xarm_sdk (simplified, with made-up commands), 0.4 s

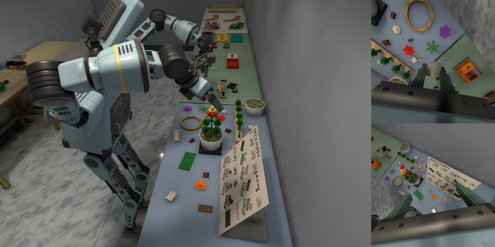R 526 -245 1331, 40 41 -82, 71 -70 0, 110. L 453 466 1059, 1 1 -100, -53 85 0, 31. Base. Camera 570 -888 1753, -14 76 -63, 99 16 -3
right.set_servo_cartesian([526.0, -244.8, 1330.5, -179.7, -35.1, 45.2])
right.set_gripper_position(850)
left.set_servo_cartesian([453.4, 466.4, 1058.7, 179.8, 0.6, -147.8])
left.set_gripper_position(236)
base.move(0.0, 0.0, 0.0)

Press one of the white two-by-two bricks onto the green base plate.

right.set_servo_cartesian([526.2, -244.7, 1331.7, -179.8, -35.1, 45.2])
left.set_servo_cartesian([428.6, 477.1, 1049.8, 179.6, 0.6, -149.3])
left.set_gripper_position(5)
base.move(0.2, 0.1, 0.0)
